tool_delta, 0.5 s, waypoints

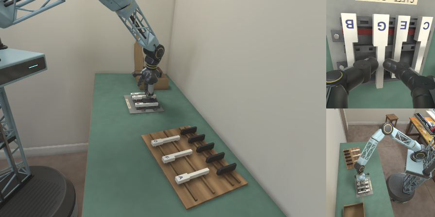R -47 480 1061, -8 98 18, -30 -20 93, 7, tips 0 -16 175, 30 106 172, 0 14 177, -30 96 176. Base. Camera 555, 5 47 88, 100 -10 0

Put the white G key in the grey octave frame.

R502497511500500502493t500518493i500500500m500473487r500500500 B500500500
